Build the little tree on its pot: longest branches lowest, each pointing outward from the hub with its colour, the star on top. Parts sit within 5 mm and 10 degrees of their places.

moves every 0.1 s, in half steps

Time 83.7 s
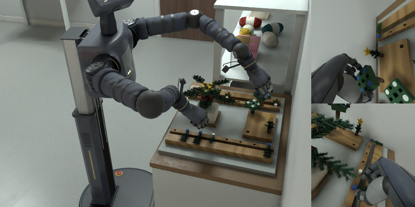C533 R534747573510596526594500465016t515525624i515569626m506543574r490540566l479539559e486665499 L605726602540591511473500596033t515487624i515420626m507456565r490460558l479460553e537666682

R512550511500494500500 L398432518501530502500e482454578
R506524506 L397432514501530502500m500499498r499499499l500499499e478456571
L394432513500530500500e476462565
L395434515500532500500e474472562
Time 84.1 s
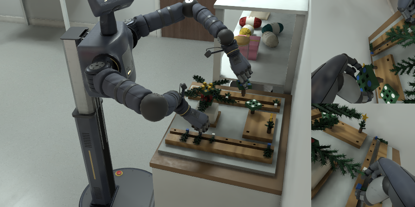C533 R535752574509596526594500467016t515525624i515569626m506543574r490540566l479539559e488669500 L583712604542591502494500600034t515487624i515420626m507455563r490459557l478459552e532657698

L396438518501532502500r500499499e473476558
L395442519501532502500e474482553
R500500500 L393448520501534502500e473486551
L392460524501534502500e473492550
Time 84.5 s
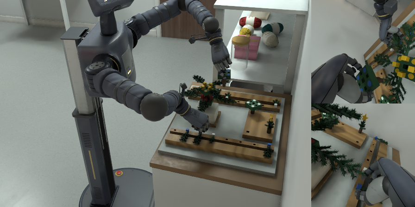C533 R535752574509596526594500466016t515525624i515569626m506543574r490540566l479539559e488669500 L561700608541591492518500598034t515487624i515420626m507455563r490458556l478459551e526653710

L396474525501532502500e476502546
L419496521501526504500e483510536
L446516516501518504500e491514522
L475526506e498514511
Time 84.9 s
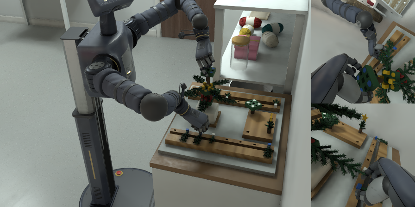C533 R535752574509596526594500466016t515525624i515569626m506543574r490540566l479539559e488670500 L546700612539591486534500594034t515487624i515420626m507455563r490458556l478459551e522654717

L492526501501504502500e501510504
L498520501
L500512500
hold
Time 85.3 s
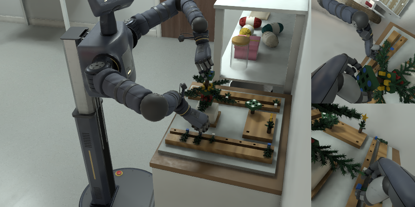C533 R535752574509596526594500466016t515525624i515569626m506543574r490540566l479539559e488669501 L545704612538591486535500594034t515487624i515420626m507455563r490458556l478459551e523656718

hold
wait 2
L502500499501498502500
L503502501501498504500
L501506502
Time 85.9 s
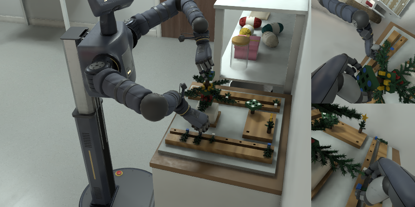C533 R535752574509596526594500466016t515525624i515569626m506543574r490540566l479539559e488669501 L546704612537592487534500594034t515487624i515420626m507455563r490458556l478459551e523656717

L500508500
L500510500
L500508500
L498510501
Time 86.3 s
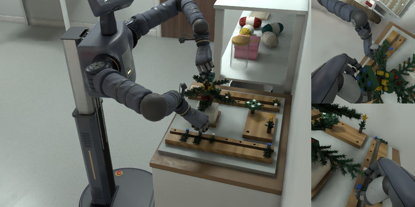C533 R535752574509596526594500466016t515525624i515569626m506543574r490540566l479539559e488669501 L546706612537592487534500594034t515487624i515420626m507455563r490458556l478459551e523657717

L498510501
L500510500
L500510500
L500510500
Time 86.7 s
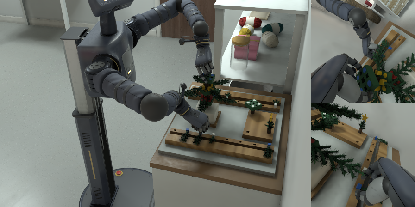C533 R535752574509596526594500466016t515525624i515569626m506543574r490540566l479539559e488669501 L546709612536592487534500594034t515487624i515420626m507455563r490458556l478459551e523658717

L500508500
hold
Lt502488498r500499499l500500499
hold
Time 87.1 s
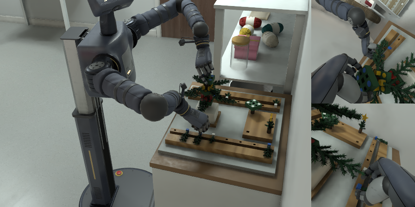C533 R535752574509596526594500466016t515525624i515569626m506543574r490540566l479539559e488669501 L546709612537592487534500594034t514486624i515420626m507455563r490458556l478458551e524658717

L500502500
Rt500502500i500496500 Lt502490499i501511499
R499510498t501505500i501493500 Lt500496500i500504500
R499522498500498500500 Lt500501500i500499500
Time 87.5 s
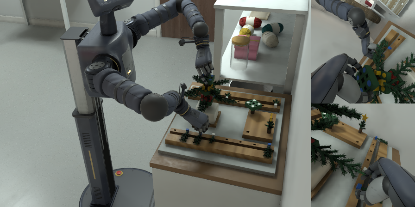C533 R535752574509596526594500466012t515527624i515566626m506543574r490540566l479539559e488670500 L546709612537592487534500594034t515487624i515420626m507455563r490457556l478458550e524658717

R499526498t500504500i501493500 Lt499502500i500498500
R502520499t500504500i500493500e499524498 Lt500503500i500497500
R502512499t500504500i501493500 Lt500504500i500496500
Rt500504500i501493499 L500496500t500509500i500491500m500501504r500502504l501502502
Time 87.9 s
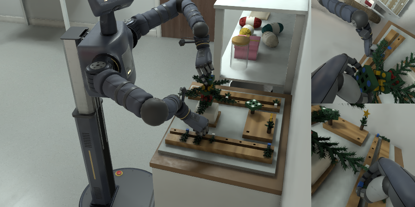C533 R535757574509596526594500467004t515532624i516558626m506543574r490540566l479539559e488674500 L546710612536592487534500594039t515490624i515417626m507455563r490457556l478458550e524658717

R498500501t500501500i501496499 L500480500500498500500m500501507r500501503l501502505
Rt500505498i501493497m500500499r500500499 L501462502500496500500m500502507r500502507l500501504
Rt501510497i502489496m500500497r500500497l500500498 L507456514502484506500m500500506r500500504l500501506
Rt501512496i502488495l501500497 L513460532503468514500m500500504e479468518
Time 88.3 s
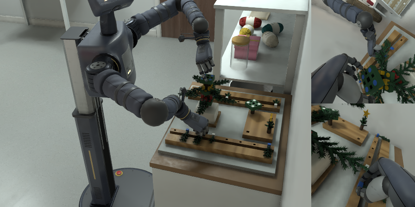C533 R535757574509596526594500467002t515532624i516556626m506543573r490540565l479539559e488674500 L546704613536593489529500596050t515498624i515409626m507457571r490459562l478461556e522656718

Rm500500497r500500497 L521472548503452520500m500499503r500500502l501500504e473472526
R498498501m500500497r500500497l501501497 L524486559502444525500r500500502
R500484500t501510497m500500497e494498494 L525504568500442525500
R500464500m500500497r500500497l500500498e489488493 L525518568498444524500r500500502
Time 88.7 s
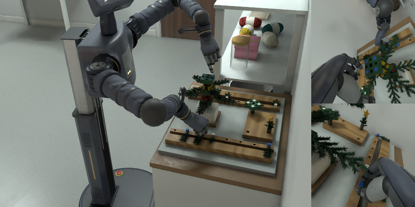C533 R535756574509596526594500467002t515533624i517556625m506543569r490540561l479540555e488674500 L550700625521598501491501600050t515498624i515409626m507456574r490459564l479461559e516652725

R494438494m500500497r500500497l500500498e477468482 L523532566496444525500
R490414484e464446476 L522542564493444523500
R489398485i501488496m500500497r500501498l500501498e461432479 L523554560491444522500r500501501
R490390495498498501500 L521566554489444523500
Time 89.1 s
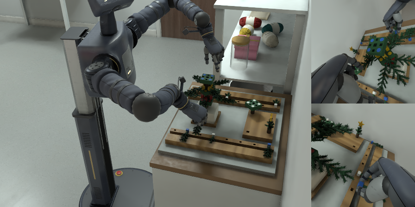C533 R533739572509596526594500467002t515533624i516556625m506543566r490540558l479540553e481664496 L555709639503600501452501588050t515498624i515409626m507456574r490459566l479461560e510657733

R498390513496500501500 L520576546488444521500
R507392533m500501498r499501499l500501499e508430525 L519584538485444518500
R516400554498502501500e530430545 L520590529482446515500
R523410568498502501500e542432560 L520596521481448513500
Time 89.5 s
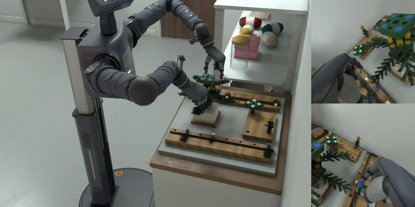C533 R534716578509597524594499467002t515533624i516556626m506544563r490541557l478541552e482650500 L558727647491599488421500561050t515498624i515409626m507456574r490460566l479461560e506664738

R528420577499504503500r500501499l500501499e550438572 L517602513484452510500
R531426585499504503500e551444580 L513604506486458507500
R532438586e547454583 L509588501489472506500
R529450585500502500500e542464581 L504564499494486502500
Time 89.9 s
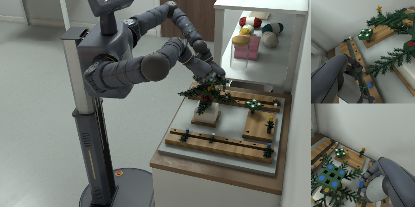C533 R540701595509597523593500464002t515533624i516556626m506545563r490542556l478542551e492638516 L561748648490596475407499536050t515498624i515409626m507456574r490460566l479461560e508674737

R522466571e533476567 L502532499
R516486552 L500512500500498500500
R509502527
R503512508
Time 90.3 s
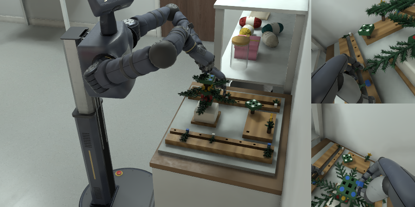C533 R544697607509597523593500464002t515533624i516556626m506545563r490542556l478542551e498635527 L561752648490596474406500533050t515498624i515409626m507456574r490460566l479461560e509676736

R500514500
R500512500
hold
hold
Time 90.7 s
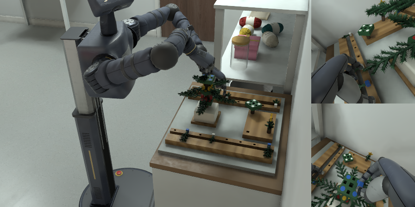C533 R544699607509597523593500464002t515533624i516556626m506545563r490542556l478542551e499636528 L561752648490596474406500533050t515498624i515409626m507456574r490460566l479461560e509676736

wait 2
R499500498
hold
R499500498
hold
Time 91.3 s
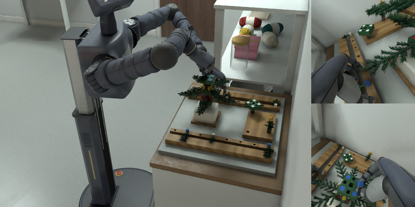C533 R544699607509597523593500464002t515533624i516556626m506545563r490542556l478542551e498636527 L561752648490596474406500534050t515498624i515409626m507456574r490460566l479461560e509676736

R499500498
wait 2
Lt500496501i500501500
R500500500502500499500 Lt500488501i500510500
R502500499 Lt500487500i500511500
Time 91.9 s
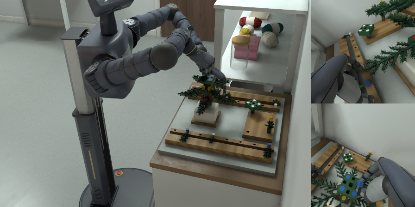C533 R544699606509597523593500464002t515533624i516556626m506545563r490542556l478542551e498636527 L561752648490596474406500533045t515494625i515412626m507456574r490460566l479461560e509676736

R502502499502498499500 Li500510500
Lt500492500i500511500
R499504498 Lt500491500i500512500
R499506498 Lt500491500i500507500
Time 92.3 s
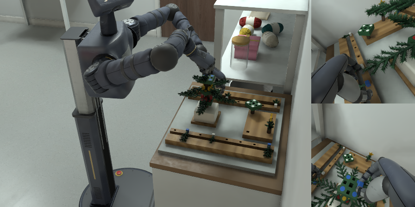C533 R544700606509597524594500465002t515533624i516556626m506545563r490542556l478542551e498637526 L561752648490596474406500533025t514481625i515427626m507456574r490460566l479461560e509676736

R500510500 Lt501500499i501504499
R500512500 Lt501496499i501508498m500500499r500500499l500500499
R498512501 Lt500501500i500501500m499500501r499500500l500501500
R498512501 Lt500496500i500503500m499500500r500500499
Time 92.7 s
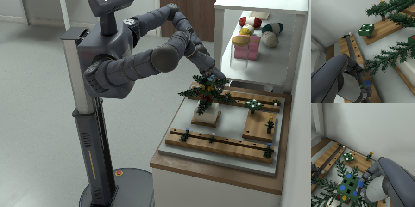C533 R544702606509597524594500465002t515533624i516556626m506545563r490542556l478542551e499638526 L561752648490596474406500533017t515477624i516434625m506456573r490460566l479461559e509676736

R500510500t502511497i502489496r500501500 Lt500493499i500506499m500500498r500500498l500500498
R500510500 Lt500499500i500499500m500500501r500499500l500499500
R500508500 Lt500500501m500500501r500500501l500500501
Lt500502501
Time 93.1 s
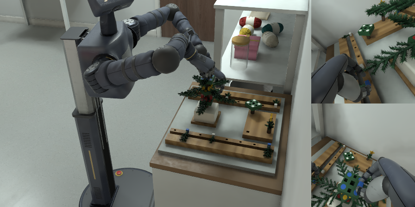C533 R544704606509597524594500465002t516533624i516556626m506545563r490543556l478542551e500639526 L561752648490596474406500533014t515474624i515434625m506456574r490460565l478461559e509676736

hold
hold
Rt501507498i501493498 L500514500t500494500i500504500
Rt500501500i500499500 L501526502
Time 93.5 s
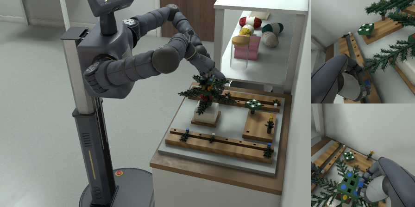C533 R544704606509597524594500465003t516533624i516556626m506545563r490543556l478542551e500639526 L561754648490596474406499533012t515472625i516434625m506456574r490460566l478461560e509676736

Rt500499500i500501500 L501526502t500494500
R500500500t500497500i500502500 L500518500t500495500i500504500
Rt500496500i500503500 L500510500t500495500i500504500
R500496500t500494500i499509500m500500502r500499501l500499501 L500502500499498498500t500495500i500504500
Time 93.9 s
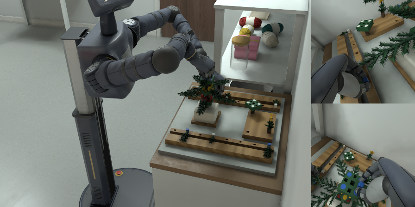C533 R544704606509597524594500465008t515529624i516559626m506545563r490543556l478542551e500639526 L561757648490596474406500533004t515466625i516439625m506456574r490460566l478461560e510678735

R499478498t500494500i499510499m500498504r500500503 Lt500497500i500504500
R504462494t500497500m500499507r500499504l501498505e485480494 L500500500500500500500t500500499i500504500
R524464477m500500504r500498507l501499503e482484485 Lt500497499i500501500
R547478457498500501500m500500503l501499506 Lt501492497i501505498m500500499r500499499l501500499
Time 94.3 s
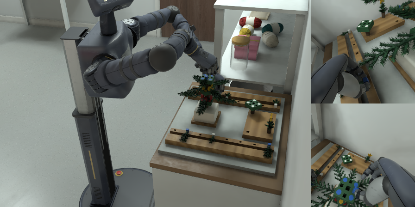C533 R548698603509597524594500465016t515525624i515568625m506543569r490541562l478540555e497636525 L561757648491596474406500533003t515466625i516440626m506456574r490460566l478461560e510679735

R569502436496500501500m500500502r500499505 Lt501487497i501508497m500500497r500500497l501500497
R582524424494500502500m500500502r500500502l500499504 L502498499t501487496i502510496
R585542420494498502500m500500502r500500502e499538471 L500480500m500500497r500500497l501500497
R582554424m500500502e502540476 L501458502m500500497r500500497l501500497
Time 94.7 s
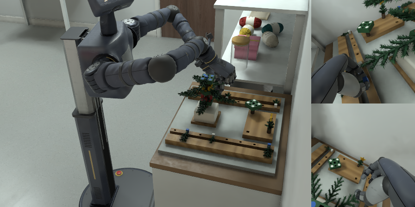C533 R565704588507598520594500466016t515525624i515569625m507543571r490540566l478539559e496643518 L561754648491596474406500533000t516464624i516440625m506456571r490460563l479461557e510678736

R577562427496500499500m500500502e506544481 L501430510i501510497m500500497r500500497
R573568429496500499500m500500502e511546488 L501408516502502499500m500500497r500500497l500500498
R572572431496500501500m500500502e513546494 L499394515m500500497r500500497l500500498
R572572431496500501500m500501502 L496388506
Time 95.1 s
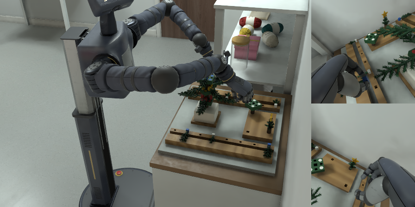C533 R580718573506598518594501466016t515525624i515569625m507543573r490540566l478539559e498652515 L561735651491596475406500534000t515463624i516440625m506456567r491460559l479461554e505670740

R572574433496500499500 L489390485502500499500i502511496m500500497r500499498l500499498e491458503
R572576433496500499500 L481394462
R570578434496498499500 L476404441503498501500t501490497m500500497
R568580434e525554523 L473414427m500499498r499499499l500499499
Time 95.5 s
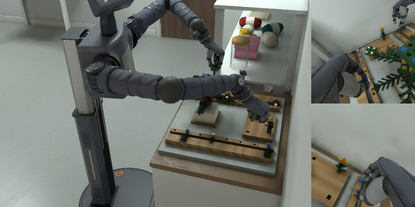C533 R595734558505599515594500467016t515525624i515569625m507544574r490540566l478539559e503664517 L557713642492597476405500533000t515463624i516440625m506456564r491459558l479460552e506662738

R564580440497500499500 L470422417502498499500
R555578452497500499500 L468430414500498500500
R535568471498500501500 L467440414500498500500r500499499l500499499
R518550485 L469448422500498500500e536448431
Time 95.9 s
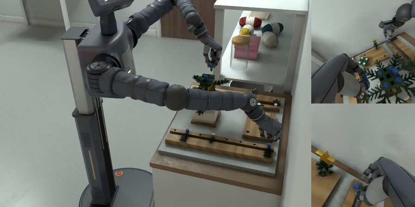C533 R605750549504599513594501467016t515525624i515569625m507544574r490540566l478539559e507676524 L551699624492597476405500531001t515464624i516441625m506455563r490458556l478459551e515651726

R508526497499500498500 L475468439
L481488458
L489506480
L496516495
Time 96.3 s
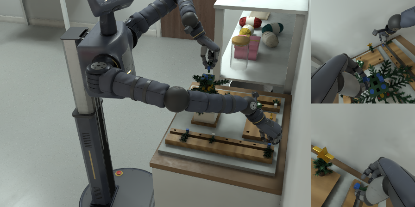C533 R606752548505599513594500467016t515525624i515569625m507544574r490540566l478539559e508679525 L548697617492597476405500531001t515464624i516441625m506455563r490458556l478458551e520646717

L501514502
L501510502
hold
hold
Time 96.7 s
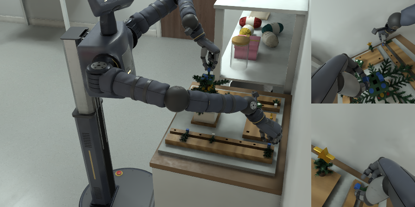C533 R606752549505599513594500467016t515525624i515569625m507544574r490540566l478539559e508678525 L548699617492597476405500531001t515464624i516441625m506455563r490458556l478458551e520647717

hold
L500500500
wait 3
R501500502
hold
hold
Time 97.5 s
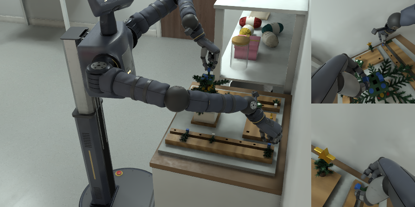C533 R606752549505599513594500467016t515525624i515569625m507544574r490540566l478539559e508679525 L548699617492597476405500531001t515464624i516441625m506455563r490458556l478458551e520647717

hold
L498500501499500498500
L496500506496500495500
L496502506496500495500
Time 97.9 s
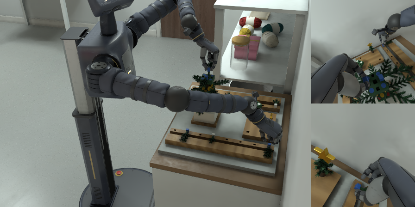C533 R606752549505599513594500467016t515525624i515569625m507544574r490540566l478539559e508679525 L548699617494597475405503531001t515464624i516441625m506455563r490458556l478458551e520647718

L498504505
L500506500
L500506500
L499504498
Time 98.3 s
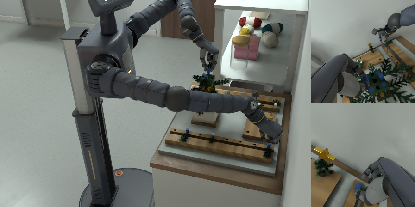C533 R606752549505599513594500467016t515525624i515569625m507544574r490540566l478539559e508679525 L547700618495597474405503531001t515464624i516441625m506455563r490458556l478458551e520648719

L500504500
L500506500
L500510500
L500510500
